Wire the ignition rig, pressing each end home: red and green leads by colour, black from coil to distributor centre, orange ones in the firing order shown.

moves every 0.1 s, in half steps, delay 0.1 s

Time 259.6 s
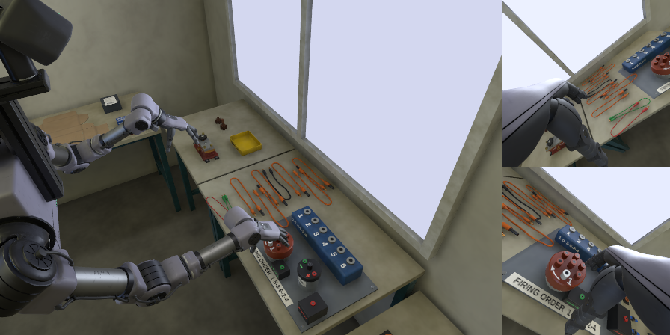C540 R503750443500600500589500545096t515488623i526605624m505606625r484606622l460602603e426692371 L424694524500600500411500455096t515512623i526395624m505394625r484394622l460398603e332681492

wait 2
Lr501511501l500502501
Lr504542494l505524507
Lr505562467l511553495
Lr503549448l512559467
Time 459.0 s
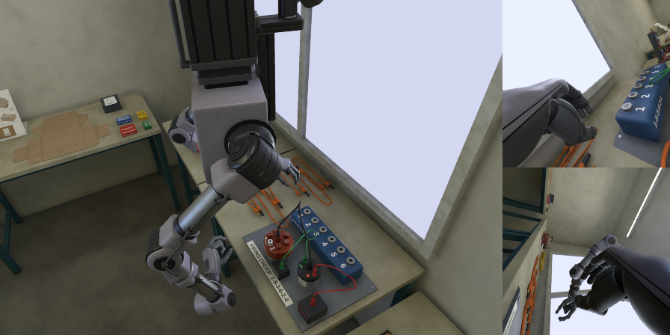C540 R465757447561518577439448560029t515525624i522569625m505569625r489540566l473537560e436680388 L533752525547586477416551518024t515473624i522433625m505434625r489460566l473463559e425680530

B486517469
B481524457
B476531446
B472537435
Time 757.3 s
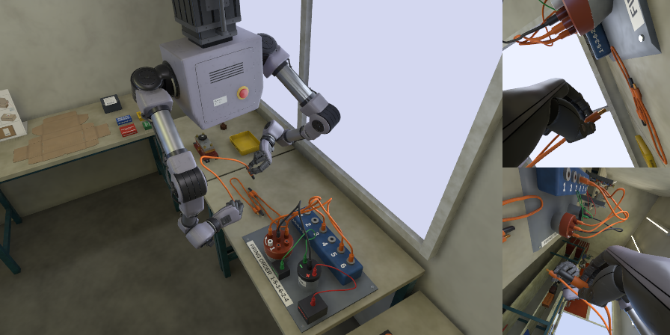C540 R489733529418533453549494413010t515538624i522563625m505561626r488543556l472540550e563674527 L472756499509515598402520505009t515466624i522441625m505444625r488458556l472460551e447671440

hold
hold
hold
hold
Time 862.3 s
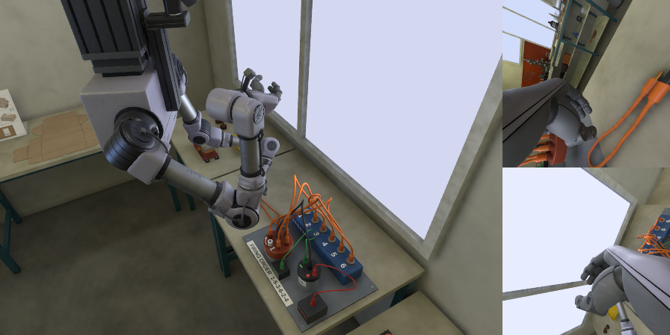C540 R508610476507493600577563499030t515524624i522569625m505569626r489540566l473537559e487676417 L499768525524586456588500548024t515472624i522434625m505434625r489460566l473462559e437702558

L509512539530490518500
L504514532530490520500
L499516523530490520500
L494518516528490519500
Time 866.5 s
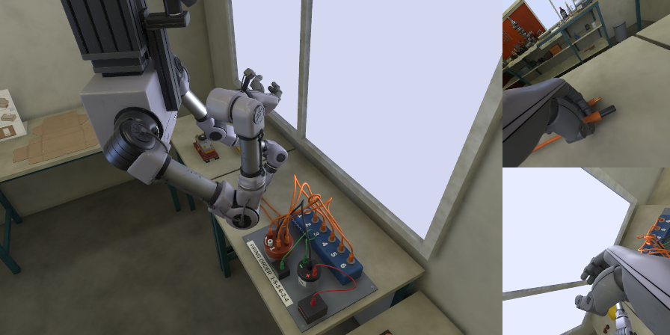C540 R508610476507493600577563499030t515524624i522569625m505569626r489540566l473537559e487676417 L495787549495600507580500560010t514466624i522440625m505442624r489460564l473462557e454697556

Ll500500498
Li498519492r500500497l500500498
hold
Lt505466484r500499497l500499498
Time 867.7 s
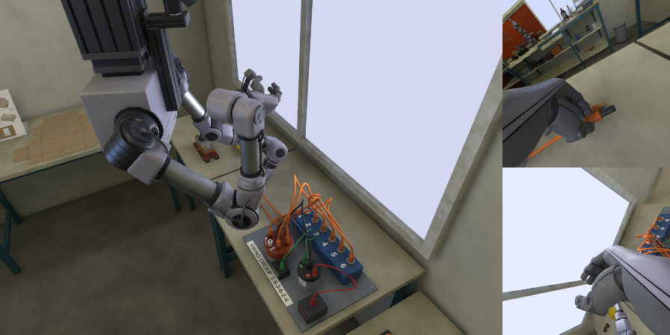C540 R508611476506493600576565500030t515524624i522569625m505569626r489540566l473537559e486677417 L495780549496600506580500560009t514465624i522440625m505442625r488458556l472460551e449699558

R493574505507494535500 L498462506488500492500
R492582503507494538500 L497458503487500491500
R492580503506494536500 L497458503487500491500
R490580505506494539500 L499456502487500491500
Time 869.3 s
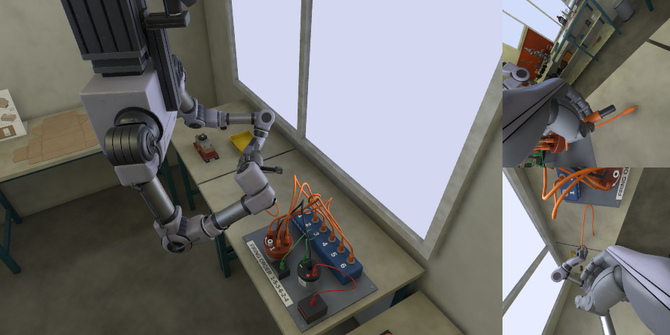C540 R498673479510479597482596523030t515524624i522569625m505569626r489540566l473537559e434706420 L494744547519594473582500557009t514465624i522440625m505441625r488457556l472460550e430694578

R475578502507500538500 L493450489488504495500
R473578503507502538500 L493448489488504495500
R475576505508504536500 L493448489487504494500
R473576503508504536500 L493448489487506494500
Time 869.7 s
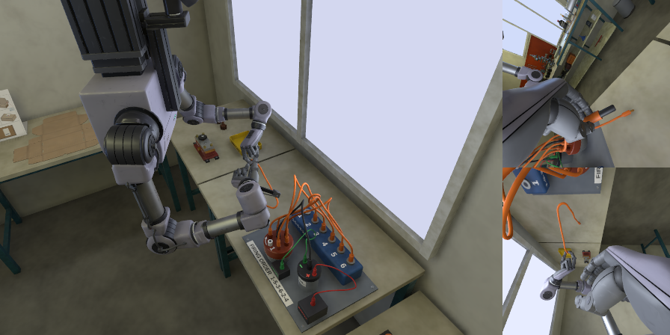C540 R493689479516477596457586528030t515524624i522569625m505569626r489540566l473537559e422707421 L493733544522591465584500555009t514465624i522440625m505441625r488457556l472460550e429692582

R470578501507504538500 L492448488487506494500
R470576501507504538500 L495446488490506494500
R469580502509504539500 L492446488490506494500
R468578504508506536500 L493446489487506494500
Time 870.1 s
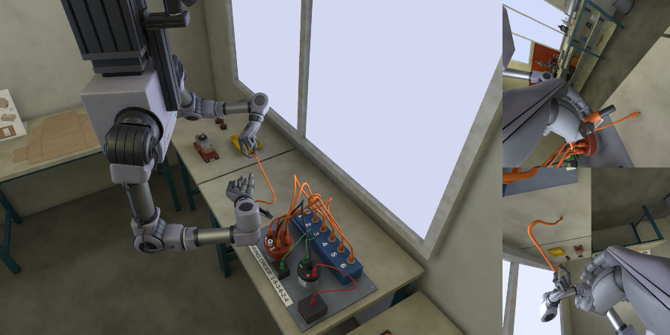C540 R488703479524477594439572533030t515524624i522569625m505569626r489540566l473537559e412706422 L492723541525587457586501552009t514465624i522440625m505441625r488457556l472460550e427689586

R466578503507508538500 L492446488487504494500
R463578503507508538500 L492446488487504494500
R466578503507508538500 L492446488488504495500
R466574503506508536500 L492446488488506495500
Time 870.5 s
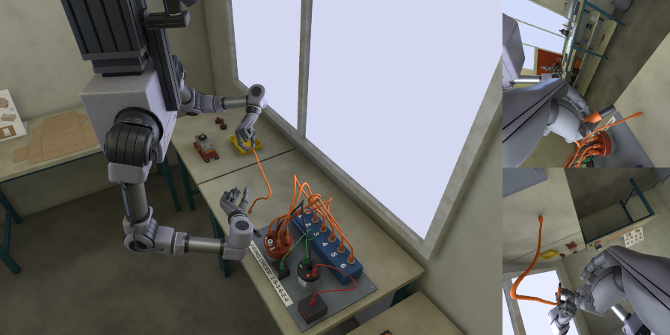C540 R482719480534479592424552540030t515524624i522569625m505569626r489540566l473537559e405705423 L490712539527582450587501549009t514465624i522440625m505441625r488457556l472460550e427685590

R466572503504508538500 L492446488490506494500
R466568503506510536500 L493448486488506492500
R465566504506510536500 L493446486487506494500
R468558504504510535500 L490446487487504494500
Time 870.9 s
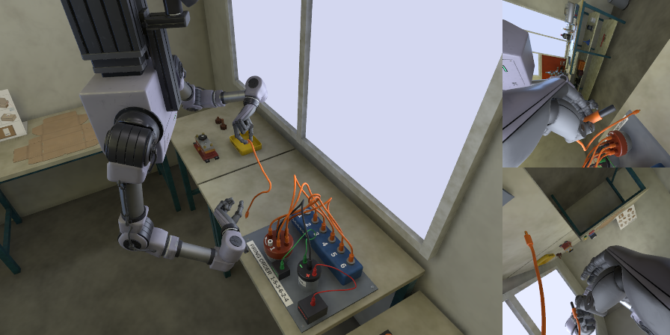C540 R475734480544485589416528546030t515524624i522569625m505569626r489540566l473537559e401704423 L488701536528577443589501545009t514465624i522440625m505441625r488457556l472460550e428682594

R473552503505510534500 L492448488488504495500
R479540506505510531500 L491454489490504497500
R483532504505508528500 L493456489491504495500
R489520507506508524500 L492460491491504495500
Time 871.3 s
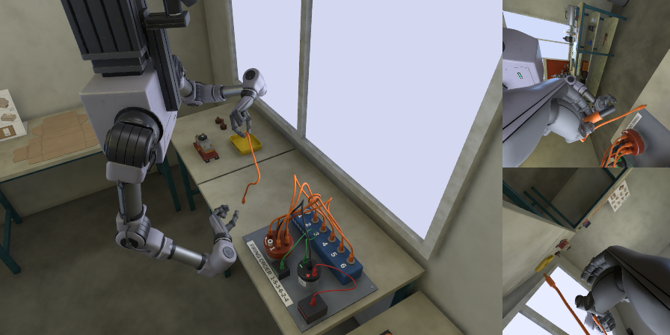C540 R469747481554494584416503554030t515524624i522569625m505569626r489540566l473537559e399704425 L487689533529571436591501542009t514465624i522440625m505441625r488457556l472460550e428678598

R493514505507506519500 L494464492491504495500
R495510506508506518500 L495466493491504498500
R497506503505504515500 L495472493494502498500
R499502504505504512500 L495478493494502498500
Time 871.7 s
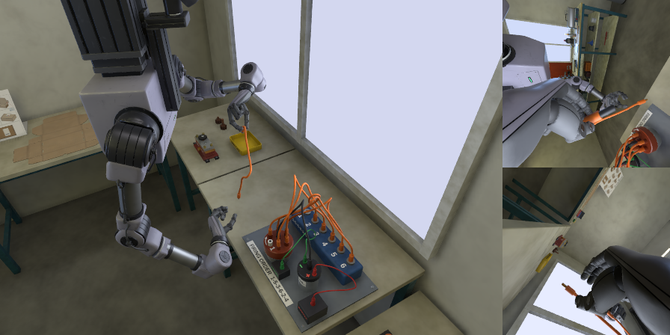C540 R467751482558499581419488558030t515524624i522569625m505569626r489540566l473537559e399704426 L485681531529566431592500539009t514465624i522440625m505441625r488457556l472460550e429674600

R499502504505502510500 L497482495
R500502503503502505500
hold
hold
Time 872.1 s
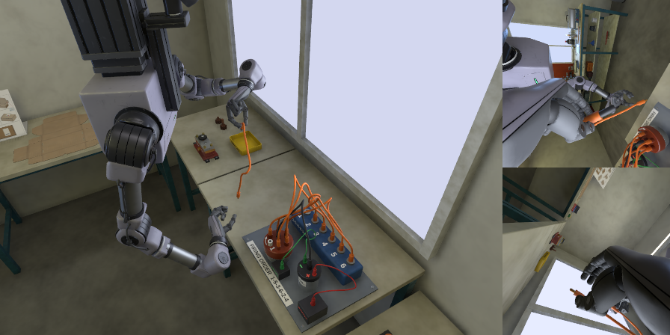C540 R467751482560500580422480559030t515524624i522569625m505569626r489540566l473537559e399704427 L485677530530564429592500539009t514465624i522440625m505441625r488457556l472460550e430673601

hold
hold
hold
hold
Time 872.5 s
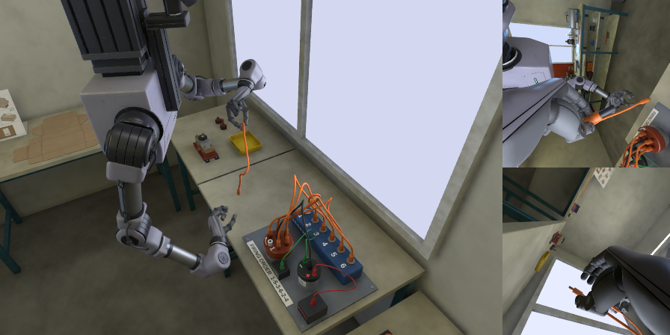C540 R467751482560501580422480559030t515524624i522569625m505569626r489540566l473537559e399704427 L485677530530564429592500539009t514465624i522440625m505441625r488457556l472460550e430673601

hold
hold
hold
hold
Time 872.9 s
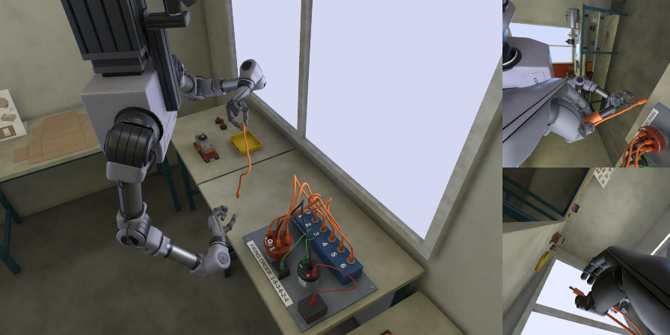C540 R467751482560500580422480559030t515524624i522569625m505569626r489540566l473537559e399704427 L485677530530564429592500539009t514465624i522440625m505441625r488457556l472460550e430673601

hold
hold
hold
hold
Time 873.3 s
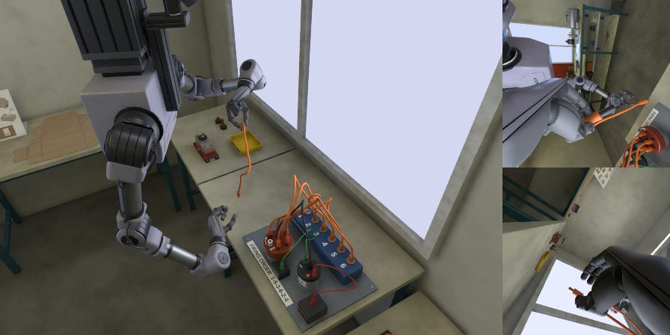C540 R467751482560500580422480559030t515524624i522569625m505569626r489540566l473537559e399704427 L485677530530564429592500539009t514465624i522440625m505441625r488457556l472460550e430673601

hold
hold
hold
hold
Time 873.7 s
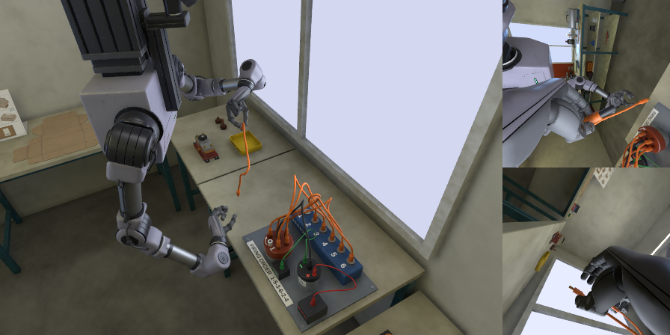C540 R467751482560500580422480559030t515524624i522569625m505569626r489540566l473537559e399704427 L485677530530564429592500539009t514465624i522440625m505441625r488457556l472460550e430673601

hold
hold
hold
hold
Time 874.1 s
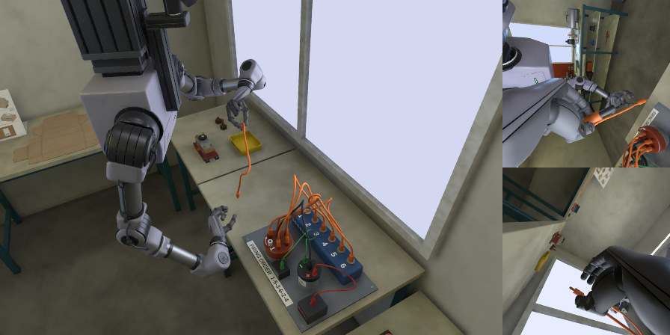C540 R467751482560500580422480559030t515524624i522569625m505569626r489540566l473537559e399704427 L485677530530564429592500539009t514465624i522440625m505441625r488457556l472460550e430673601

hold
hold
hold
hold
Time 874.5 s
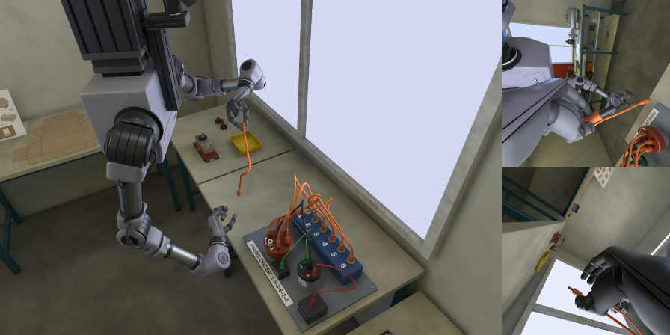C540 R467751482560500580422480559030t515524624i522569625m505569626r489540566l473537559e399704427 L485677530530564429592500539009t514465624i522440625m505441625r488457556l472460550e430673601

hold
hold
hold
hold
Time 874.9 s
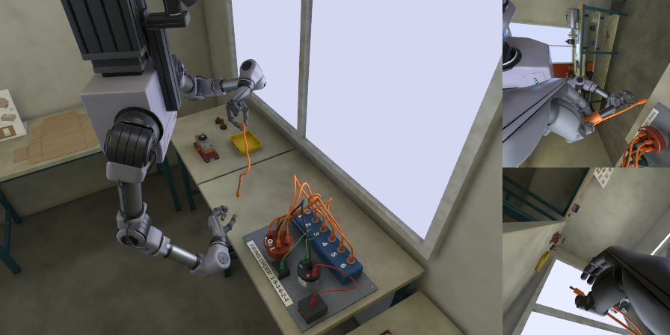C540 R467751482560500580422480559030t515524624i522569625m505569626r489540566l473537559e399704427 L485677530530564429592500539009t514465624i522440625m505441625r488457556l472460550e430673601

hold
hold
hold
hold
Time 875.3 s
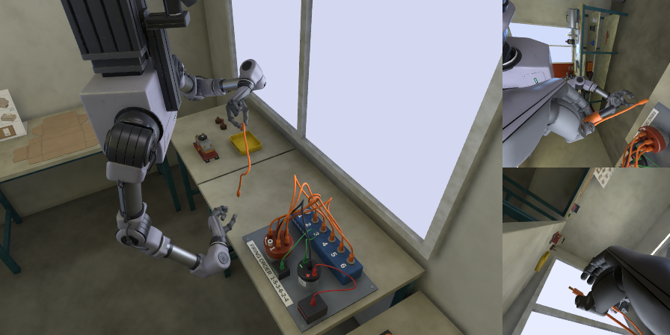C540 R467751482560500580422480559030t515524624i522569625m505569626r489540566l473537559e399704427 L485677530530564429592500539009t514465624i522440625m505441625r488457556l472460550e430673601

hold
hold
hold
hold
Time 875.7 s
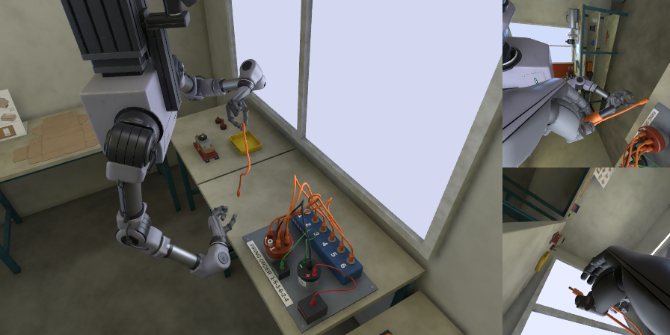C540 R467751482560500580422480559030t515524624i522569625m505569626r489540566l473537559e399704427 L485677530530564429592500539009t514465624i522440625m505441625r488457556l472460550e430673601

hold
hold
hold
hold
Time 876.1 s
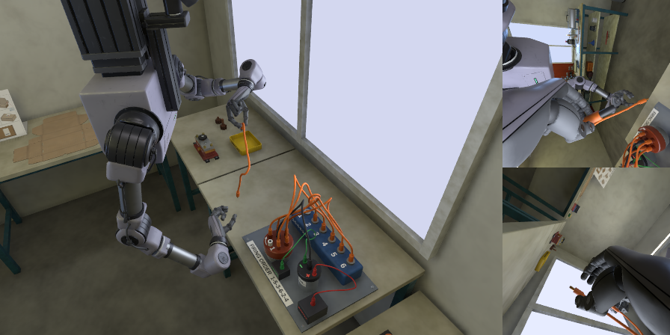C540 R467751482560500580422480559030t515524624i522569625m505569626r489540566l473537559e399704427 L485677530530564429592500539009t514465624i522440625m505441625r488457556l472460550e430673601

hold
hold
hold
hold
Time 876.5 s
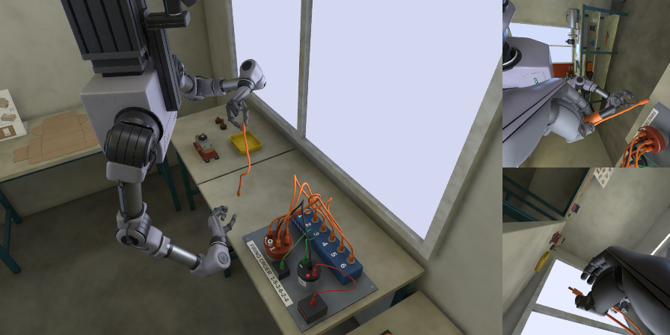C540 R467751482560500580422480559030t515524624i522569625m505569626r489540566l473537559e399704427 L485677530530564429592500539009t514465624i522440625m505441625r488457556l472460550e430673601

hold
hold
hold
hold
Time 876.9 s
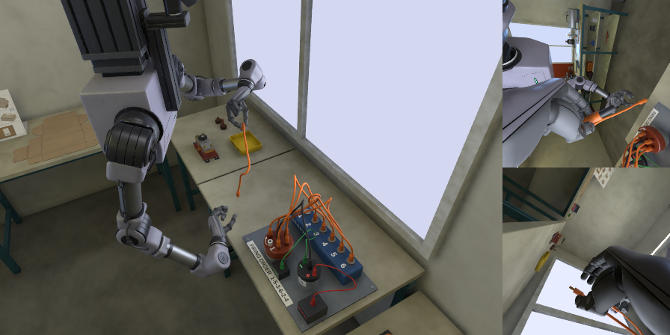C540 R467751482560500580422480559030t515524624i522569625m505569626r489540566l473537559e399704427 L485677530530564429592500539009t514465624i522440625m505441625r488457556l472460550e430673601

hold
hold
hold
hold
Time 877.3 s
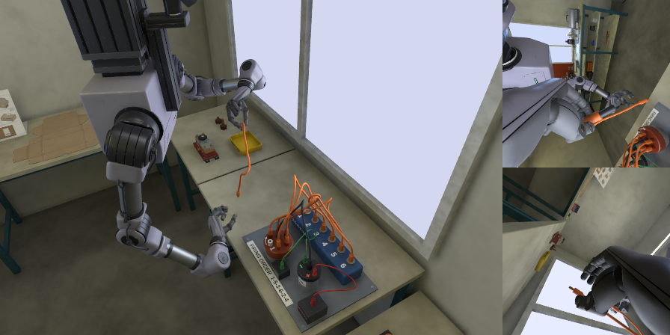C540 R467751482560500580422480559030t515524624i522569625m505569626r489540566l473537559e399704427 L485677530530564429592500539009t514465624i522440625m505441625r488457556l472460550e430673601

hold
hold
hold
hold
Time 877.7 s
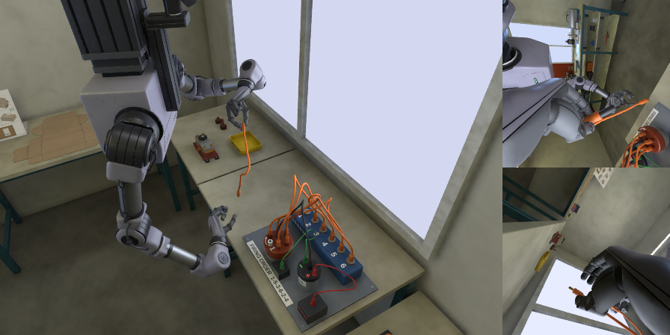C540 R467751482560500580422480559030t515524624i522569625m505569626r489540566l473537559e399704427 L485677530530564429592500539009t514465624i522440625m505441625r488457556l472460550e430673601

hold
hold
hold
hold
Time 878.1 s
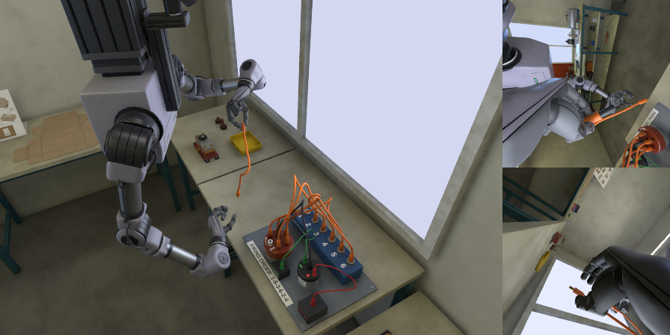C540 R467751482560500580422480559030t515524624i522569625m505569626r489540566l473537559e399704427 L485677530530564429592500539009t514465624i522440625m505441625r488457556l472460550e430673601

hold
hold
hold
hold
hold
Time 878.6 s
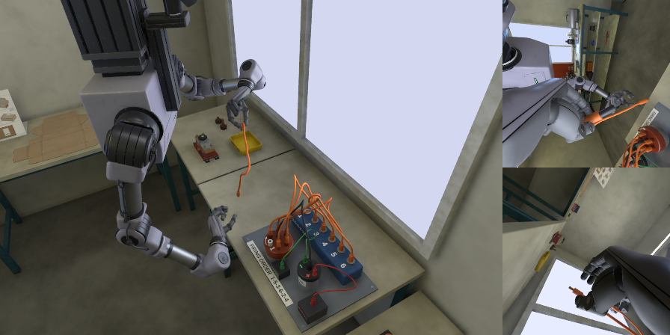C540 R467751482560500580422480559030t515524624i522569625m505569626r489540566l473537559e399704427 L485677530530564429592500539009t514465624i522440625m505441625r488457556l472460550e430673601

hold
hold
hold
hold
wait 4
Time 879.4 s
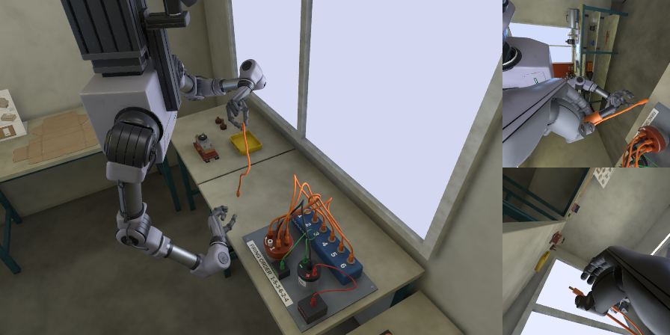C540 R467751482560500580422480559030t515524624i522569625m505569626r489540566l473537559e399704427 L485677530530564429592500539009t514465624i522440625m505441625r488457556l472460550e430673601

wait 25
R507494511501490498500
R515486523504480498500
R525480535508472497500
R527476542508468497500
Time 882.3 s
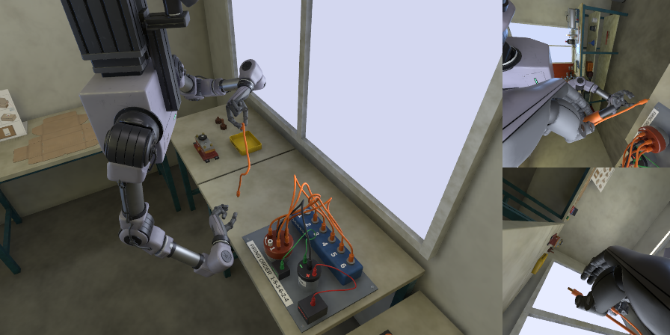C540 R468750485555499584418480554030t515524624i522569625m505569626r489540566l473537559e402704428 L485677530530564429592500539009t514465624i522440625m505441625r488457556l472460550e430673601

R530476544508466497500
R528476545508470497500
R524482542505478497500
R519486540501488498500
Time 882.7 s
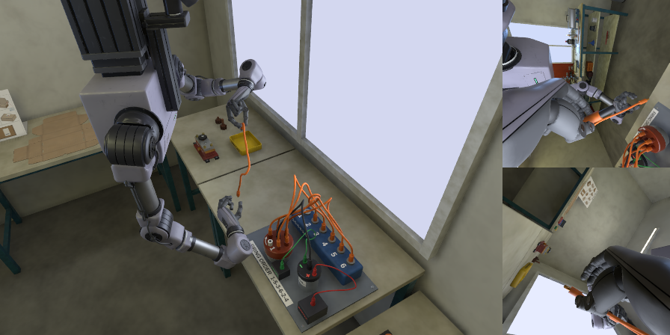C540 R473745494535492593408479533030t515524624i522569625m505569626r489540566l473537559e417706433 L485677530530564429592500539009t514465624i522440625m505441625r488457556l472460550e430673601

R512492532500494500500
R507494522
R504496511
R502498504
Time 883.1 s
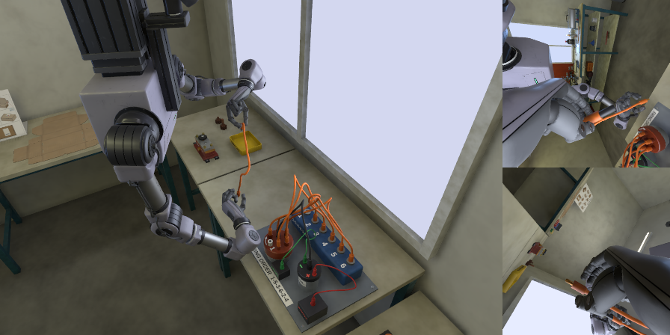C540 R476743501530491595406480527030t515524624i522569625m505569626r489540566l473537559e423705437 L485677530530564429592500539009t514465624i522440625m505441625r488457556l472460550e430673601

hold
Rt500501500i500499500m500498499
Rt500504500i500496500m500494499
Rm500495500
Rt500504500i500496500m500496500
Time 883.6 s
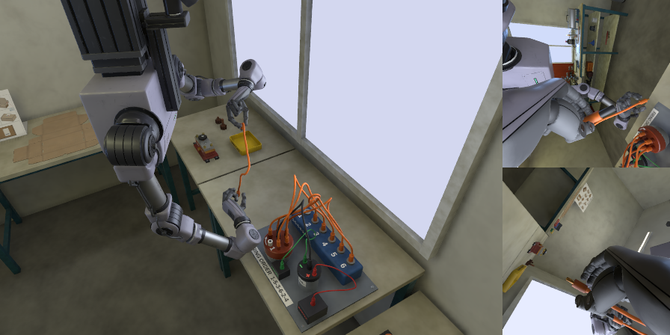C540 R476742501530491595406480528026t515526624i522567625m505566625r489540566l473537559e423705437 L485677530530564429592500539009t514465624i522440625m505441625r488457556l472460550e430673601

Rt500503500i500496500m500496500
Rt500503500i500496500m500495500
Rt500503500i500495500m500496500
Rt500503500i500495500m500495500
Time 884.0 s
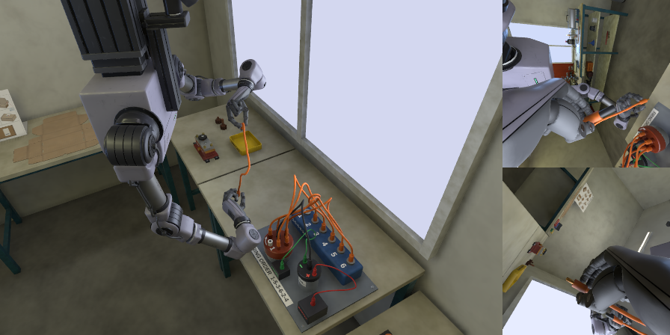C540 R476742501530491595406480528016t515530624i522562625m505560625r489540566l473537559e423705437 L485677530530564429592500539009t514465624i522440625m505441625r488457556l472460550e430673601

Rt500503500i500495500m500495500
Rt500499500i500499500m500495500
Rt500504499i500498499m500499499
Rt501514496i500494498m500496497r500500498l500501498
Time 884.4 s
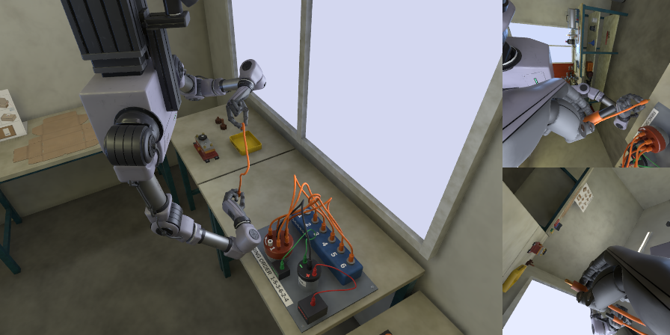C540 R476742501530491595406480528011t515531624i521558626m505556626r489540566l473537559e423705437 L485677530530564429592500539009t514465624i522440625m505441625r488457556l472460550e430673601

Rt502522492i499490496m500493495r500500497l500500497
Rt503523492i499488496m500490495r500500497
Rr500500497l500500498
Rr500500497l500500498
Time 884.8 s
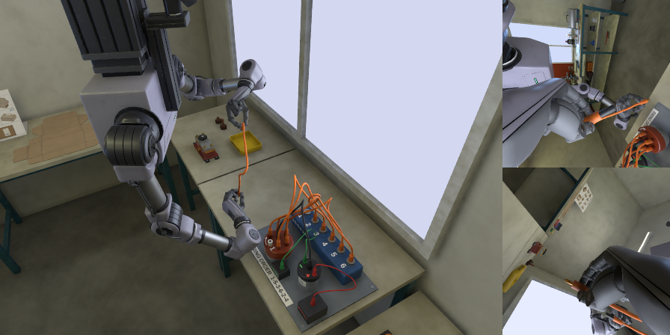C540 R476742501530491595406480528008t515534624i521557625m505556625r489540563l473537557e423705437 L485677530530564429592500539009t514465624i522440625m505441625r488457556l472460550e430673601

Rt503522492m500489495r500500497l500500498
Ri499487495r500500497l500500498
hold
Rr500501497l500501498
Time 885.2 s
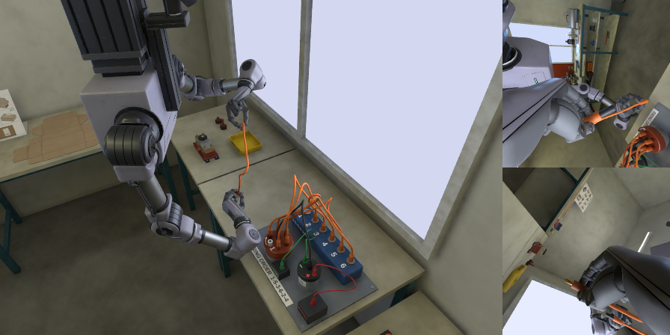C540 R476742501530491595406480528008t515534624i521557626m505555625r489540560l473537554e423705437 L485677530530564429592500539009t514465624i522440625m505441625r488457556l472460550e430673601

hold
R497500497 L500502500497500500500t505469485i498518493
R489496482498500499500r500501499l500501499 L508520499493496499500t505471487i499517494m500514493
R476492466495500496500 L516544500490490499500t504473489m500513494
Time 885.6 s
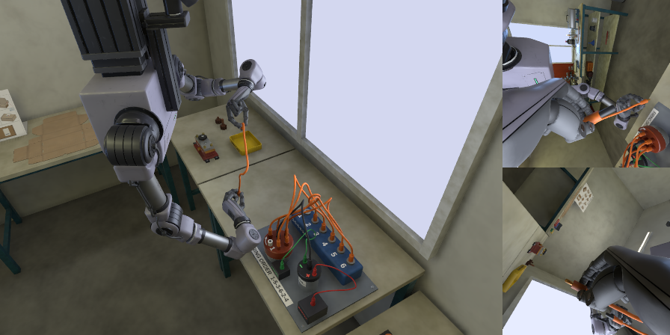C540 R476742501530491595406480528008t515534624i521557625m505555625r488541557l473538552e422705437 L485677530530564429592500539009t514465624i522440625m505441625r488457556l472460550e430673601

R462484455491500495500 L524572500486482498500t504474489i499516494
R453476454490500494500t503523492m500489495r500502499l500501499 L528588501481476497500t504474490
R445470453488502492500 L527600502477472496500t504475490i499515494m500512494
R443468456488502492500 L524602502477470493500i499515495
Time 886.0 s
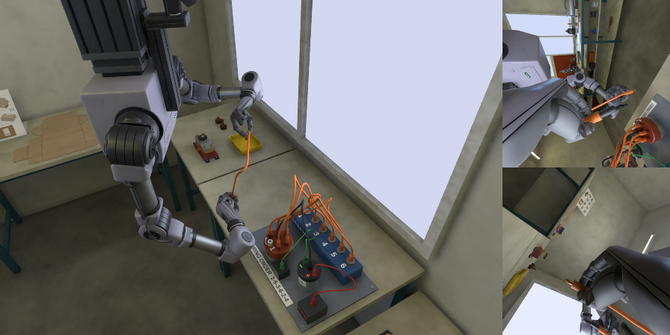C540 R469739493530495595405485529008t515534624i521557626m505555625r488542556l472539551e411706433 L490690530538556427587504548010t513465624i522440626m505441625r488457556l472460550e422678598

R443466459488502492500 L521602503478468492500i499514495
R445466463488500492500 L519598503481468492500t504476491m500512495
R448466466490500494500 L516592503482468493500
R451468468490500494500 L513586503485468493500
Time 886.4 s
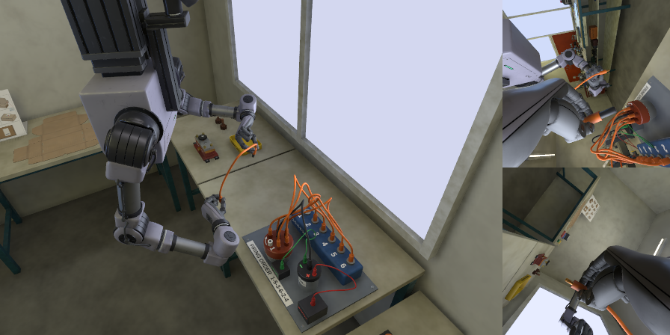C540 R458733484531503595405493531008t515534624i521557626m505555625r488543555l472540551e395702428 L495710530556542429576509565010t513465624i522441626m505441625r488457556l472460550e411685589

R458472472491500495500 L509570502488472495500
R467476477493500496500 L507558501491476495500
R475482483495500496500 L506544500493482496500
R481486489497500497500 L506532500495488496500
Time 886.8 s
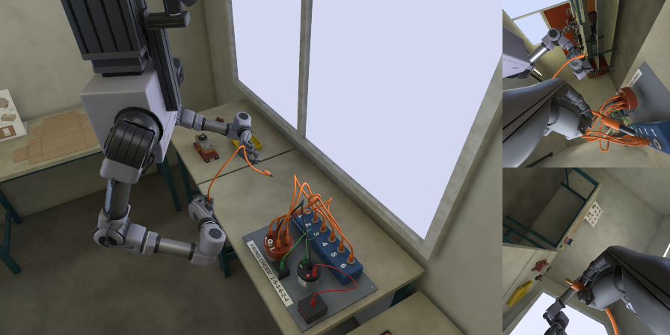C540 R449727478531509595405498532008t515534624i521557626m505555625r488543555l472540551e384698422 L498725531571533438562513577000t514454621i521447624m505448623r488457556l472460550e405691580

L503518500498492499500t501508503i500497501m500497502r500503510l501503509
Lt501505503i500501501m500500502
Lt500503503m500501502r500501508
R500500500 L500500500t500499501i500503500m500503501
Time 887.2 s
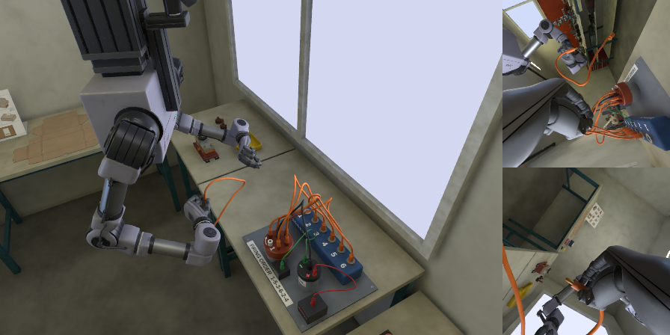C540 R446725477531510594405500532008t515534624i521557626m505555626r488543555l472540551e381697420 L498729531575530442557514581000t515459623i521445625m505447624r489460563l473463557e403693576

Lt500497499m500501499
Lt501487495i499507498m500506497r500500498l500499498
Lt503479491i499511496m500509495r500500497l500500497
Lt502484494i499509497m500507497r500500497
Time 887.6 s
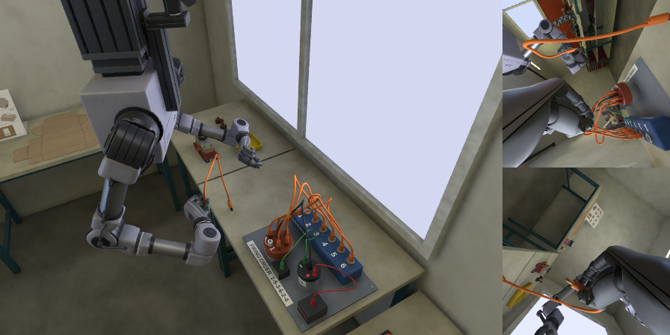C540 R446725477531510594405500532008t515534624i521557626m505555626r488543555l472540551e381697420 L498729531575531442557513581000t515458624i521448625m505449624r489460565l473462559e403693576

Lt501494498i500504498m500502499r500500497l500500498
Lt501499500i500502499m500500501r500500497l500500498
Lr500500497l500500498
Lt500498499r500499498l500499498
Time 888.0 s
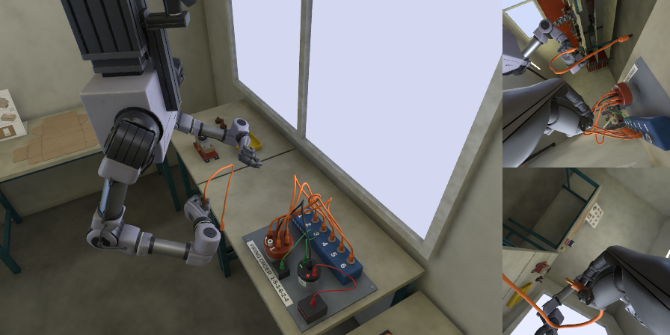C540 R446725477531510594405500532008t515534624i521557626m505555626r488543555l472540551e381697420 L498729531575531442557513581000t515457624i521448625m505450624r489460562l473462556e403693576

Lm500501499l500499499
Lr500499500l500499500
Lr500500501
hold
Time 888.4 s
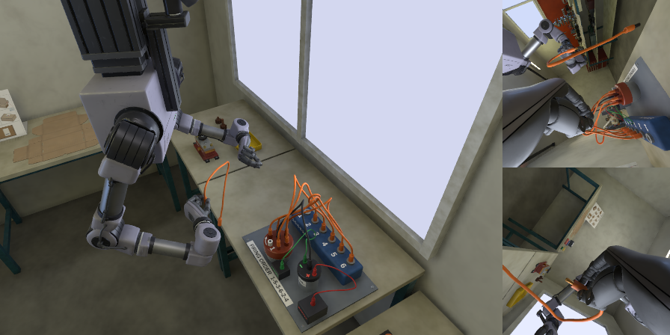C540 R446725477531510594405500532008t515534624i521557626m505555626r488543555l472540551e381697420 L498729531575531442557513581000t515458624i521447625m505450625r488459559l473462554e403693576

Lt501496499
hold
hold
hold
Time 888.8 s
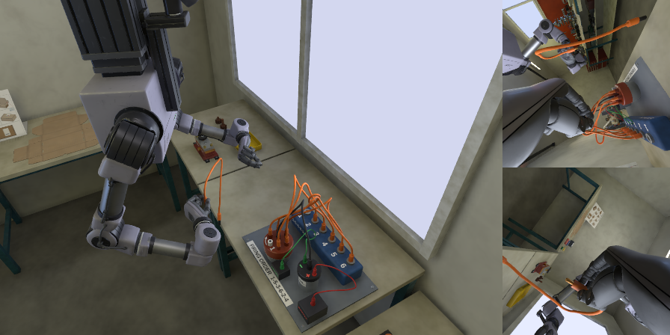C540 R446725477531510594405500532008t515534624i521557626m505555626r488543555l472540551e381697420 L498729531575531442557513581000t515458624i521447625m505450625r488459560l473461554e403693576

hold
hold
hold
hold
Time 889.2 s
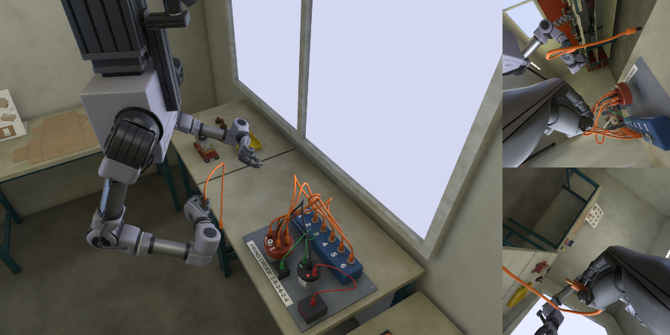C540 R446725477531510594405500532008t515534624i521557626m505555626r488543555l472540551e381697420 L498729531575531442557513581000t515458624i521447625m505450625r488459560l473461554e403693576

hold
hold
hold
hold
